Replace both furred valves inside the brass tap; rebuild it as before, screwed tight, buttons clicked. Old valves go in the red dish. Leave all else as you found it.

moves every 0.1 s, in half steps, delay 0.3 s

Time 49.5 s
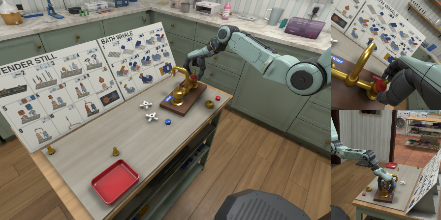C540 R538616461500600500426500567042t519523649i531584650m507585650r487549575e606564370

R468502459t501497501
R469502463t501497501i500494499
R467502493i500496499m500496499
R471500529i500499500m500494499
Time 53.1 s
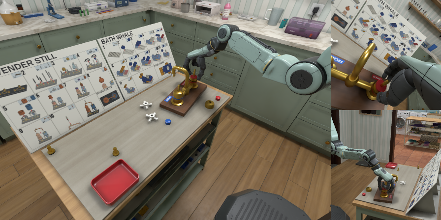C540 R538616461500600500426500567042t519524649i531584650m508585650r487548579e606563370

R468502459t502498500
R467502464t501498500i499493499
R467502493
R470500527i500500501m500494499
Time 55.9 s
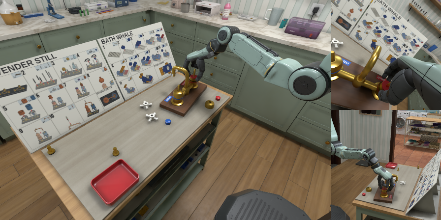C540 R535616455500600500426500567038t519528648i530584650m508585650r487548579e607565366

R525498528t498506500
R522498533t496507499
R531498514t496509499
R540498487t497511499
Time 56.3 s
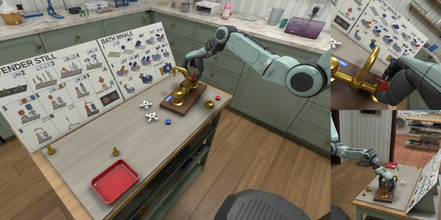C540 R535616458500600499426501567043t523522649i530584650m508585650r487548579e606564368

R516500468t499504500
R484498465t501499500
R468500459t501497500
R466502462i500493498
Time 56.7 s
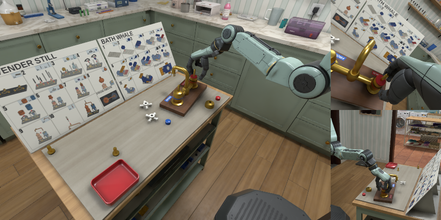C540 R542616459500600500426500567036t518531649i531587651m508585650r487548579e609565367

R467502493m501496499
R471500529i501500500m501494499
R494498537i500502501
R520500528m499500500
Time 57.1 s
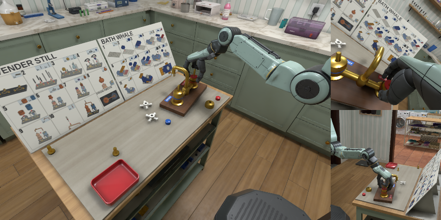C540 R535616452500600500426500567039t519528649i530583649m508588651r487548579e608567363

R525500530m499501500
R522498533t495506499m500501500
R530498512t495509499
R540498487t497510499
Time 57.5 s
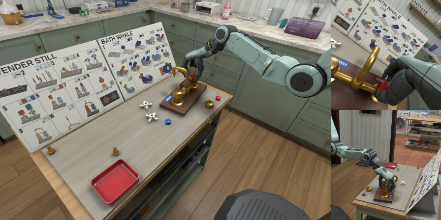C540 R535616458501600499426501567043t523522649i531585650m508584650r487548579e606564368

R516500468t499504500
R481498464t501499500
R467502457i500495499
R466502462t501498500i500493499
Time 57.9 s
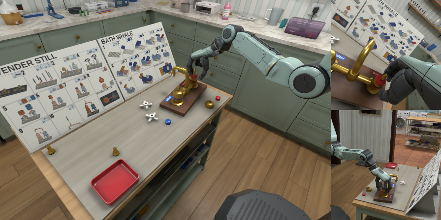C540 R542616459500600500426500567037t518530649i531588651m508585650r487548579e609565367

R467502493
R471500529i500499500m500494499
R494498537i500501500
R520500528m500499500
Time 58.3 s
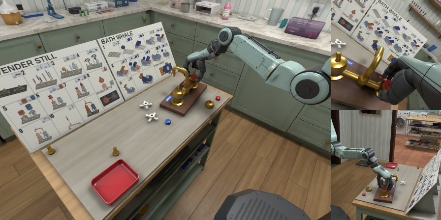C540 R535616452500600500426500567039t519528649i531584650m508588651r487548579e608567363

R525500530m500501500
R521498531t495506499
R530496512t495508499
R540498487t497509499
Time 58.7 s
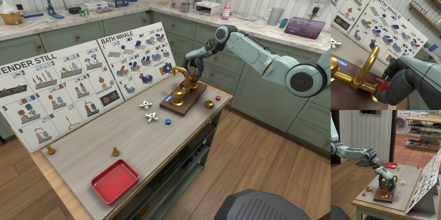C540 R536616458501600499426501567043t523522649i531584650m508584650r487548579e606564368

R516502468t500503499
R481500464t501499500
R465500458
R466500462i500493499
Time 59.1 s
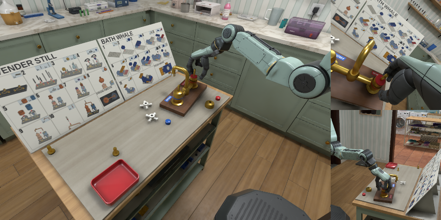C540 R542615459500600500426500567038t518529648i531588650m508585650r487548579e609565367

R467502493m500496499
R471500529i500499500m500494499
R493498535i500501500
R520500526m500499500
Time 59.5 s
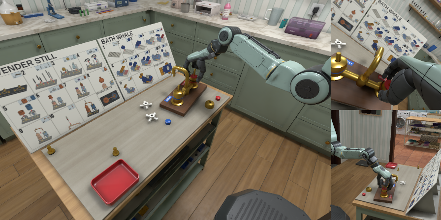C540 R535616452500600500426500567039t519528649i531584650m508588651r487548579e608567363

R525500530m500501500
R522498533t495506499
R531496514t495508499
R540498487t497510499
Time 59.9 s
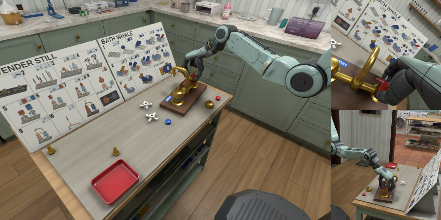C540 R535616457501600499426501567042t523523649i531584650m508584650r487548579e606564368

R515502467t500503500
R481500464t501499500
R467500457
R466500462t501498500i500493499
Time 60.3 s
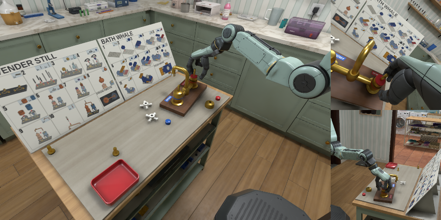C540 R542615459500600500426500567037t518530648i531588650m508585650r487548579e609565368

R467502493
R471500529i500499500m500494499
R494498537i500501500m500498499
R520500528
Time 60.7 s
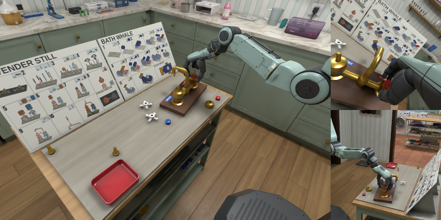C540 R535615452500600500426500567039t519528649i531584650m508588650r487548579e608567363

R525500528m500501500
R519500530t497506499
R530500510t498508499
R539502485t500507499
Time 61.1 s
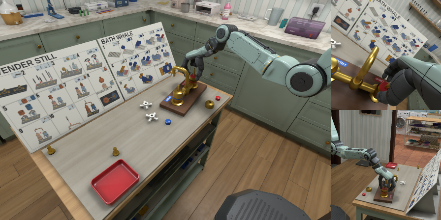C540 R536615458501600499426501567043t521522649i531584650m508584649r487548579e606564368

R515500467t500502500
R481498464t501499500
R468502459i500496500
R469504463
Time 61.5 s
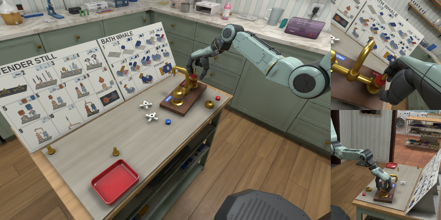C540 R542615459500600500426500567037t519529648i531587650m508585649r487548579e609565368

R482504488
R497500518m500495499
R506498527
R512500521
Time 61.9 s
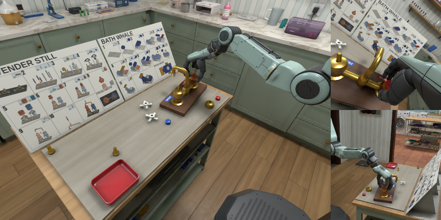C540 R536615451500600500426500567039t520528648i531584650m508588650r487548579e608567363

R508500512
Rm500501500
hold
hold
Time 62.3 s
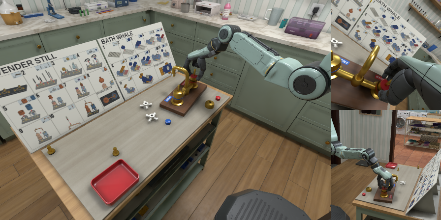C540 R537615456500600500426500567037t520528648i531584650m508584649r487548579e607565366

R500504500i500498500m500499500
R502508499t500504500i500495500m500496500
Ri500495500
R500500500i500495500m500496500
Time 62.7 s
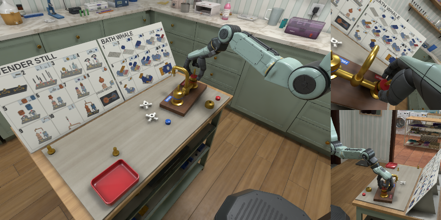C540 R537615456500600500426500567037t520528648i531584650m508585649r487548579e607565367

Rt500498500i500499500m500496500
Rt500499500i500499500m500501500
Rt500507499i499496499m500499499r500500499
R500500500t501515497i499492498m500495498r500500496
Rt501516497i499491498m500493498
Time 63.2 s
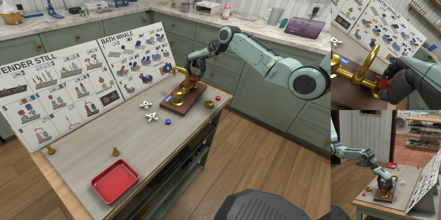C540 R537616456500600500426500567032t520529648i531579650m508580650r487548579e607565366

R500500500500498500500t501515496r500500496
R500500500500488500500t501516496i498490497m500493498r500500497
R500498500500474500500t501517496r500500497
R501498502500462500500m500492498r500501497
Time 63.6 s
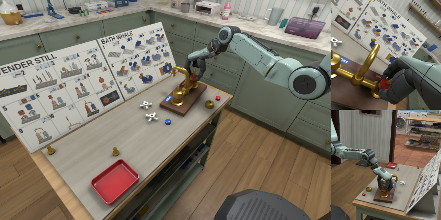C540 R537616456500600500426500567028t520532648i531578650m508580649r487548576e607565366

R501498502500454500500r500501497
R500498500500446500500t502518495i499490497m499492497r500501497
R500500500500442500500r500501497
R501500502498440501500
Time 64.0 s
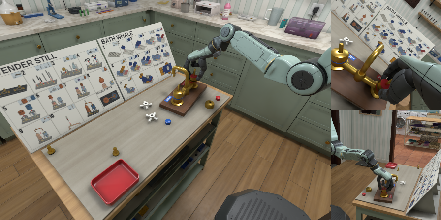C540 R537616456500600500412500548028t519531648i531578650m508579650r487549572e607564370

R501496502498444501500
R500494500500464500500r500502499
R500490500
R500482500
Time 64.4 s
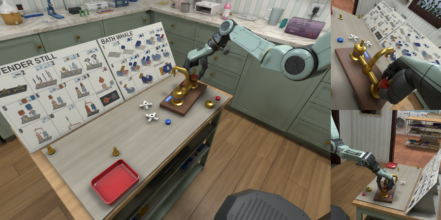C540 R537616456500600500400500506028t520532648i531578650m507579649r487550568e605558380

R500476500
R500474500
R500476500
R500486500498500501500
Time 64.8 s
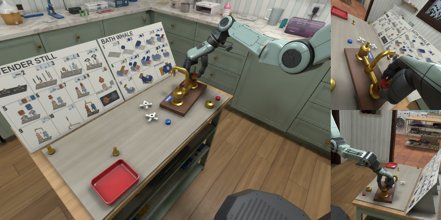C540 R537613456500600501400500496028t520532648i531578650m507579649r487552567e604555385

hold
R500498500
hold
R500496500
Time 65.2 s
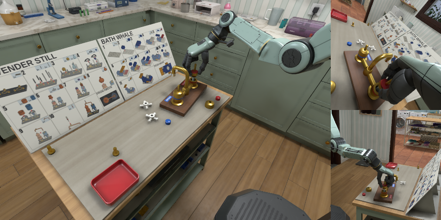C540 R537610456500600500400500496028t520532648i531578650m507579649r487552567e604555385

R503482497
R509468489500496500500
R526466466500492500500
R541474441500490500500
R541492418500488500500
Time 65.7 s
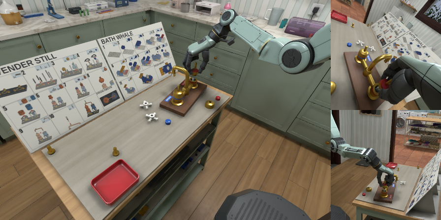C540 R538607456500600500400500496028t520532648i531578650m507579649r487552567e604555385

R530508400499484498500
R505522386498478499500
R480530379498476499500
R463536377498476499500
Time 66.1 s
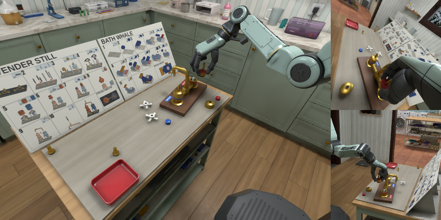C540 R546603442500600501401500487027t520532648i531578650m507579649r487552567e609561375

R456538380498476499500
R453542386498478501500
R456550394498480501500
R466562418498484501500
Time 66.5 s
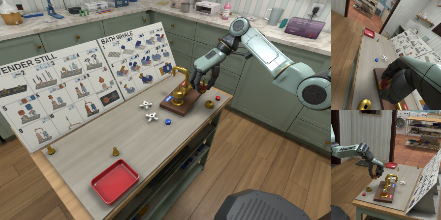C540 R541609416500600501405501470027t520532648i531578650m507579649r487552567e612569359

R478570446499488502500
R490560474
R498542492500498500500
R500520500
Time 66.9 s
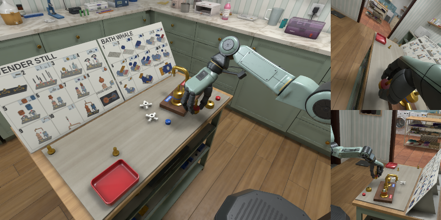C540 R532621395501600500410501457027t520532648i531578650m507579649r487552567e613572349

R500506500
R500500500
hold
R500500500t500514497i498492498m500494498
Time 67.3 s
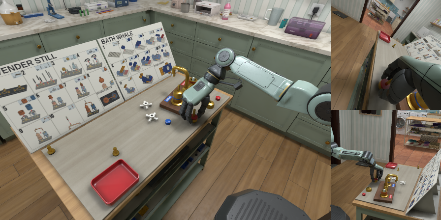C540 R532629393501600500410501456027t520532648i531578650m507579649r487552567e614572347

R500504500t500505499i499497499m500498499
R500506500t500499500i500501500m500501500
R500504500
Ri500501500m500501500
Rt500499500i500501500m500501500
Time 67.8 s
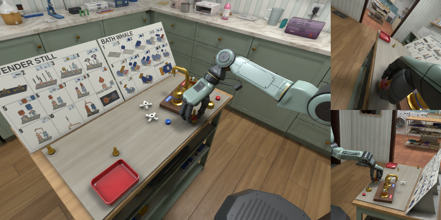C540 R532630393500600500410500456029t519531649i531578650m507579649r487552567e614572347

Rt500497500i500503500m500503500
Rt500493500i500508500m500507500r500498503
R500498500t500491500i500511500m500510500r500497507
R500490500t500490500i500511500m500511500r500497508
R500478500t500490500i500511500m501511500r500499507
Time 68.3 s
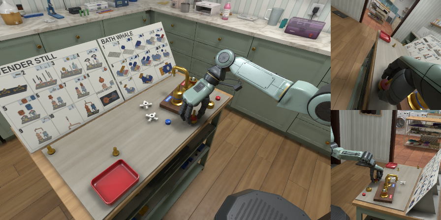C540 R531630393500600500410500456035t519528649i531582650m507583649r487552567e614572347

R500460500r500500505
R500442500
R499420502t500499500r500500502
R496408507
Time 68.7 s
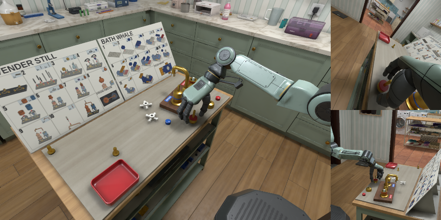C540 R531627393500600500410500456062t519515649i531596650m508597650r487549577e614572347

R486418523498498501500
R474436541
R460458565499498498500
R452478580499498498500
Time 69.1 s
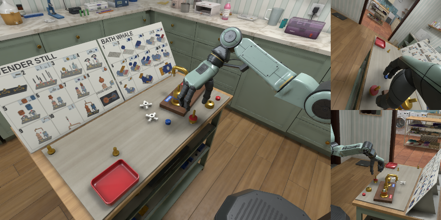C540 R531609394500600501410500456066t519513649i531598650m508599649r487549579e612571349

R450490581500498500500
R456498573501498502500
R470506554
R481508535
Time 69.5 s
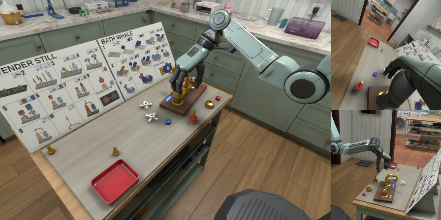C540 R522601409501600500411500454066t519513649i531598650m508599649r487549580e602565362

R490506515
hold
R500500500
hold
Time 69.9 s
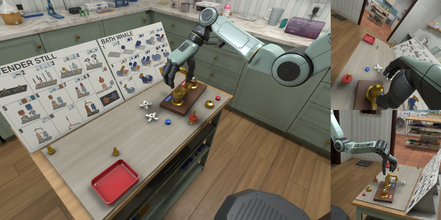C540 R516602420500600499412500453066t519513649i531598650m508599649r487549580e594558373

R500504500t500503500i500498500m500499500
R500522500t500506500i500495500m500495500
R500542500
R502550499t500504500i500495500m500495500
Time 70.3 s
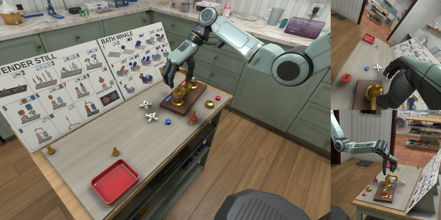C540 R515602420500600500412500453066t519513649i531598650m508599649r487549580e594558373

R502548499t500504500i500495500m500495500
R500538500i500494500m500495500
R500526500t500504500i500494500m500496500
R500512500t500504500i500494500m500496500
